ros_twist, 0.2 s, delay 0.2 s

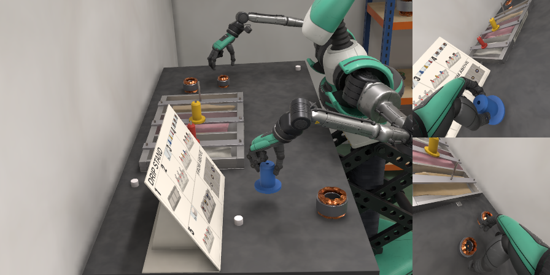R 488 -474 103, 2 -1 -100, 94 35 1, 77, tips 14 1 124, 24 93 125, 6 93 125, -10 40 66, -22 39 60. L 405 460 122, 0 1 -100, -79 61 0, 35, tips 15 -22 124, 24 -72 126, 6 -72 125, -10 -43 56, -22 -42 51. Base. Camera 539 1632 845, 2 -89 -46, -100 1 -7

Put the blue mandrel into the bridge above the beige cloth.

right_twist: {linear: {x: 0.000, y: 0.000, z: 0.000}, angular: {x: 0.00, y: 0.00, z: 0.00}}
right_gripper: {position: 0.077}
right_thumb: {thumb_x: 0.000, thumb_y: 0.000, thumb_z: 0.000}
right_index: {index_x: 0.000, index_y: 0.000, index_z: 0.000}
right_middle: {middle_x: 0.000, middle_y: 0.000, middle_z: 0.000}
right_ring: {ring_x: 0.000, ring_y: 0.000, ring_z: 0.000}
right_little: {little_x: 0.000, little_y: 0.000, little_z: 0.000}
left_twist: {linear: {x: 0.026, y: -0.177, z: 0.066}, angular: {x: -0.01, y: 0.01, z: -0.04}}
left_gripper: {position: 0.020}
left_thumb: {thumb_x: 0.000, thumb_y: 0.000, thumb_z: 0.000}
left_index: {index_x: 0.000, index_y: 0.000, index_z: 0.000}
left_middle: {middle_x: 0.000, middle_y: 0.000, middle_z: 0.000}
left_ring: {ring_x: 0.000, ring_y: 0.000, ring_z: 0.000}
left_little: {little_x: 0.000, little_y: 0.000, little_z: 0.000}
cmd_vel: {linear: {x: 0.000, y: 0.000}, angular: {z: 0.00}}
